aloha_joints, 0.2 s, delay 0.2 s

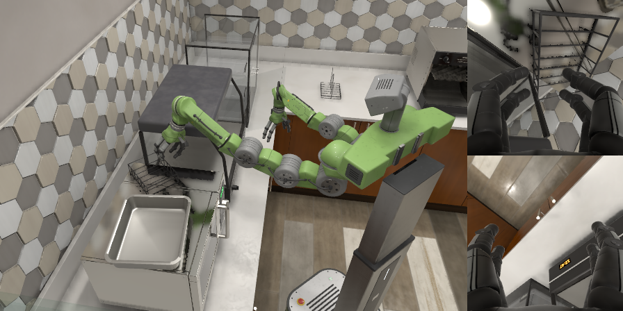R joints -14 50 41 19 126 140 50, 663 -48 1104, 0 0 -100, 0 100 0, 126, tips 18 -74 147, 18 74 147, -18 74 147, -18 -74 147. L joints 35 84 11 33 120 137 1, 621 621 1316, 20 31 -93, -7 95 30, 46, tips 18 31 147, 18 -31 147, -18 -31 147, -18 31 147. Torso joints 777. Camera -509 1090 2323, 62 -45 -65, -59 -81 0
[0.616, 1.460, 0.198, 0.573, 2.092, 2.390, 0.018, 0.37, 0.018, 0.031, 0.147, 0.018, -0.031, 0.147, -0.018, -0.031, 0.147, -0.018, 0.031, 0.147, -0.249, 0.871, 0.709, 0.325, 2.198, 2.446, 0.877, 1.00, 0.018, -0.074, 0.147, 0.018, 0.074, 0.147, -0.018, 0.074, 0.147, -0.018, -0.074, 0.147, 0.777]

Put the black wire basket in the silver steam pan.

[0.610, 1.478, 0.173, 0.566, 2.097, 2.376, 0.056, 0.37, 0.018, 0.031, 0.147, 0.018, -0.031, 0.147, -0.018, -0.031, 0.147, -0.018, 0.031, 0.147, -0.250, 0.872, 0.708, 0.325, 2.198, 2.446, 0.877, 1.00, 0.018, -0.074, 0.147, 0.018, 0.074, 0.147, -0.018, 0.074, 0.147, -0.018, -0.074, 0.147, 0.777]
